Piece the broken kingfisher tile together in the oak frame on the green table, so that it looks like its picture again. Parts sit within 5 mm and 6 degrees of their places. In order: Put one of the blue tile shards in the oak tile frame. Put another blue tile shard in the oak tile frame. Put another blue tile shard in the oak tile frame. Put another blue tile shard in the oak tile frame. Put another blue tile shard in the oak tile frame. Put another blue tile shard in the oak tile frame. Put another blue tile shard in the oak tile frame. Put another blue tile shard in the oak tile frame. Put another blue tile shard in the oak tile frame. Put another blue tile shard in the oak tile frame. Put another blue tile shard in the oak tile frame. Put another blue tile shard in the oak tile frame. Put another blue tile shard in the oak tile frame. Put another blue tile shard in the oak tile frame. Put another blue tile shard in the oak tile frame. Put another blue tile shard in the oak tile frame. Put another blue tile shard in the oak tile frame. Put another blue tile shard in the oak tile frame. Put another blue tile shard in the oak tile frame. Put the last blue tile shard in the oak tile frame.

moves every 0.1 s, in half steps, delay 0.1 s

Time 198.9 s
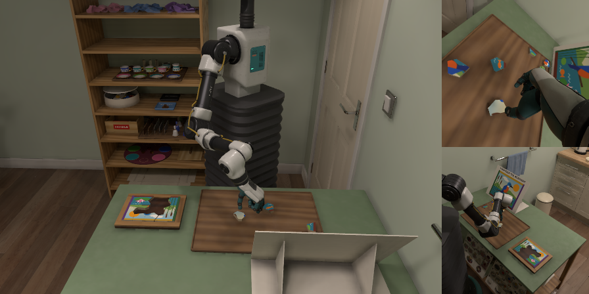C529 R528709507483598503598517487035t515512625i515581625m506544574r490540566l478539559e474658577

hold
hold
hold
hold
hold
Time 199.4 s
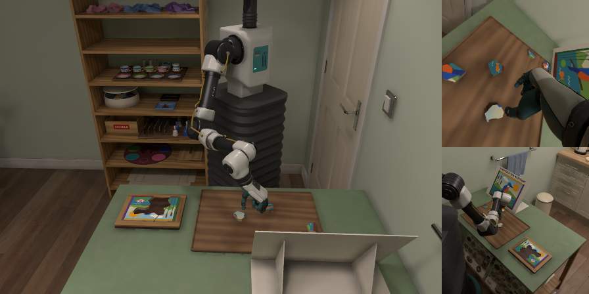C529 R530709506483599503598517487035t515512625i515581625m506544574r490540566l478539559e479658576

hold
hold
hold
hold
R523486498500500497500t500505500i500495500
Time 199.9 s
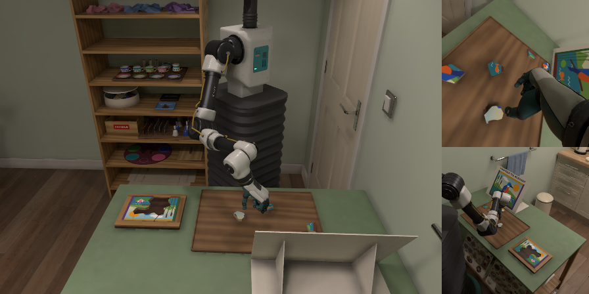C529 R530709506483599503598517487035t515512625i515581625m506544574r490540566l478539559e479659576

R550476492499500496500
R586472483497500491500i500495500
R606478478499500490500t500504500i500497500
R620486476498500489500i500497500m500500499
R621494475498500489500t500505499i500494499m501500497r500500497l501500498
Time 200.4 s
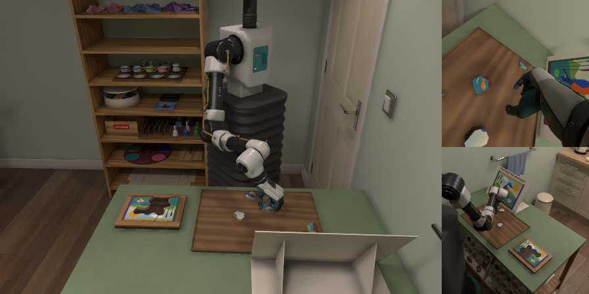C529 R550705502490599503599510487026t515518625i515575625m506544574r490540566l478539559e498659572

R620506476496498487500t500502500i500498500m501500500r500501500l501500500
R616514474496498487500t500506499i500495499m500500499r500500498l500500499
R604520480496500490500t500499500i500502500m500500502r500500502l500500502
R590522482496500490500l500500501
R566524488
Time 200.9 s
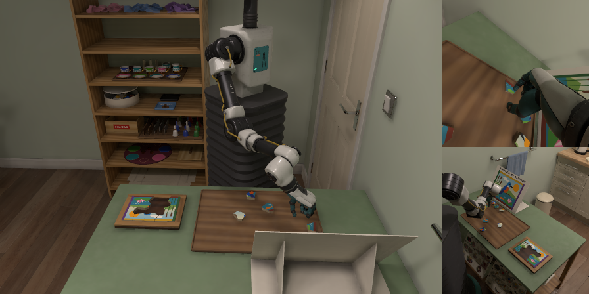C529 R578709495499600501599501488022t515521624i516572625m506543574r490540566l479539559e521652567

R544522492497500494500
R521514499
R507504502
hold
hold
